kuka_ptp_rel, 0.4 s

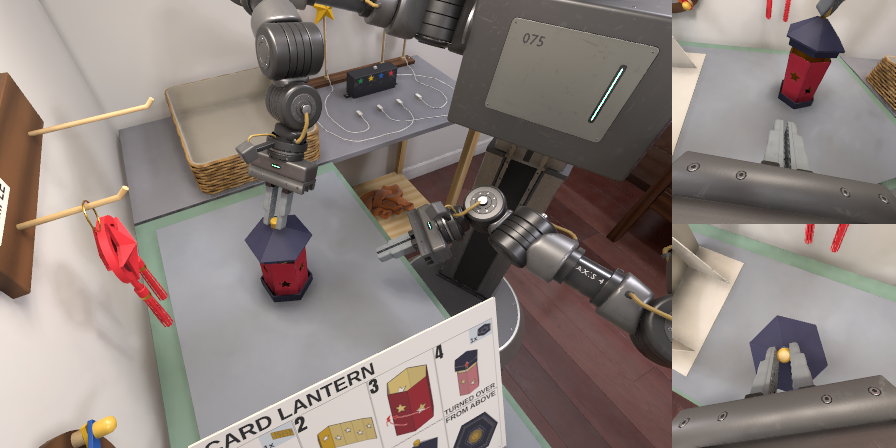R joints 114 49 -117 119 -61 -15 148, 559 -308 227, 47 7 -88, 16 -99 0, 16. L joints 60 10 -98 117 -3 -67 76, 444 -135 134, 60 -63 -50, -73 -69 0, 4. Torso joints 757. Base. Camera 838 48 717, -52 -40 -76, -60 80 -1

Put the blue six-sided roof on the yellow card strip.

R: PTP_REL {A1 -0.56, A2 0.00, A3 -0.06, A4 -0.09, A5 0.32, A6 -0.48, A7 -0.20}
R: GRIP(7.7)
L: PTP_REL {A1 -0.02, A2 -0.01, A3 0.05, A4 -0.04, A5 -0.08, A6 0.03, A7 0.03}
L: GRIP(7.1)
